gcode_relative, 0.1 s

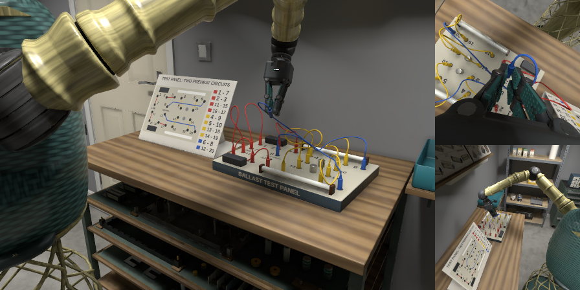R 752 -64 208, -38 -23 -90, -51 86 0, 11. Base. Camera 55 -824 441, 51 80 -33, 84 -55 -2

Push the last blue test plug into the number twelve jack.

G91 G1 X1.6 Y2.9 Z-22.3 A-0.6 B1.4 C-4.5 S0.0
